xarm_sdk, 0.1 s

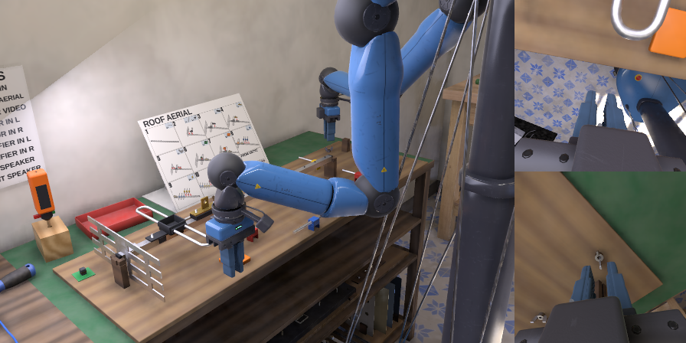R 614 -422 73, -1 0 -100, 83 -56 0, 20. L 248 428 81, 0 0 -100, -1 -100 0, 14. Base. Camera -416 1011 666, 65 -66 -38, -72 -69 -4
right.set_servo_cartesian([613.7, -422.0, 73.3, -179.9, 0.3, 56.2])
right.set_gripper_position(178)
left.set_servo_cartesian([248.2, 428.4, 81.2, -180.0, -0.3, -0.7])
left.set_gripper_position(123)
base.move(0.0, 0.0, 0.0)

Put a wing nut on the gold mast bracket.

right.set_servo_cartesian([613.2, -422.8, 57.9, -179.9, 0.3, 56.9])
left.set_servo_cartesian([248.3, 429.7, 80.5, -180.0, -0.3, -0.7])
